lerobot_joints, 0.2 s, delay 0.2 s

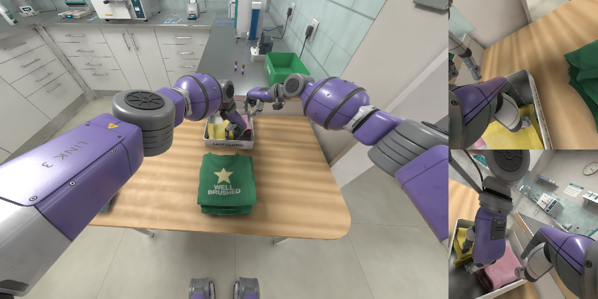R joints 92 33 -71 65 90 -39 -26, 681 -110 912, 17 17 -97, 69 69 24, 10, tips 15 29 124, 15 65 126, 7 43 74, -10 40 66. L joints 104 -5 -106 28 113 -60 -49, 604 -32 830, -8 30 -95, -22 92 31, 8, tips 15 -31 124, 15 -63 126, 7 -43 73, -10 -40 65. Torso joints 435. Base. Head 0 52. Camera 160 0 1311, 62 0 -78, 0 -100 0
{"right_j1.pos": 92.4, "right_j2.pos": 33.0, "right_j3.pos": -70.5, "right_j4.pos": 64.8, "right_j5.pos": 89.7, "right_j6.pos": -39.2, "right_j7.pos": -25.9, "right_grip.pos": 10, "right_thumb_x.pos": 15.3, "right_thumb_y.pos": 29.1, "right_thumb_z.pos": 124.4, "right_index_x.pos": 15.0, "right_index_y.pos": 64.5, "right_index_z.pos": 125.6, "right_middle_x.pos": 6.6, "right_middle_y.pos": 43.4, "right_middle_z.pos": 74.5, "right_ring_x.pos": -9.6, "right_ring_y.pos": 39.9, "right_ring_z.pos": 65.7, "left_j1.pos": 104.1, "left_j2.pos": -4.8, "left_j3.pos": -106.5, "left_j4.pos": 28.4, "left_j5.pos": 113.3, "left_j6.pos": -59.7, "left_j7.pos": -48.9, "left_grip.pos": 8, "left_thumb_x.pos": 15.3, "left_thumb_y.pos": -30.7, "left_thumb_z.pos": 124.1, "left_index_x.pos": 15.5, "left_index_y.pos": -63.2, "left_index_z.pos": 125.5, "left_middle_x.pos": 6.6, "left_middle_y.pos": -43.5, "left_middle_z.pos": 72.7, "left_ring_x.pos": -9.9, "left_ring_y.pos": -40.3, "left_ring_z.pos": 64.7, "t1.pos": 434.6, "forward.pos": 0.0, "left.pos": 0.0, "turn_left.pos": 0.0, "pan.pos": -0.1, "tilt.pos": 51.7}

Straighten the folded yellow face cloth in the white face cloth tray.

{"right_j1.pos": 92.5, "right_j2.pos": 33.0, "right_j3.pos": -70.5, "right_j4.pos": 64.8, "right_j5.pos": 89.7, "right_j6.pos": -39.2, "right_j7.pos": -25.9, "right_grip.pos": 10, "right_thumb_x.pos": 15.2, "right_thumb_y.pos": 29.3, "right_thumb_z.pos": 124.3, "right_index_x.pos": 14.7, "right_index_y.pos": 64.3, "right_index_z.pos": 125.5, "right_middle_x.pos": 6.4, "right_middle_y.pos": 43.5, "right_middle_z.pos": 74.0, "right_ring_x.pos": -9.8, "right_ring_y.pos": 40.0, "right_ring_z.pos": 65.2, "left_j1.pos": 103.7, "left_j2.pos": -3.0, "left_j3.pos": -102.9, "left_j4.pos": 30.9, "left_j5.pos": 109.2, "left_j6.pos": -60.2, "left_j7.pos": -47.5, "left_grip.pos": 20, "left_thumb_x.pos": 15.3, "left_thumb_y.pos": -22.7, "left_thumb_z.pos": 124.1, "left_index_x.pos": 15.5, "left_index_y.pos": -70.2, "left_index_z.pos": 125.5, "left_middle_x.pos": 6.6, "left_middle_y.pos": -43.5, "left_middle_z.pos": 74.7, "left_ring_x.pos": -9.9, "left_ring_y.pos": -40.2, "left_ring_z.pos": 65.7, "t1.pos": 434.8, "forward.pos": 0.0, "left.pos": 0.1, "turn_left.pos": 0.0, "pan.pos": -0.1, "tilt.pos": 51.7}
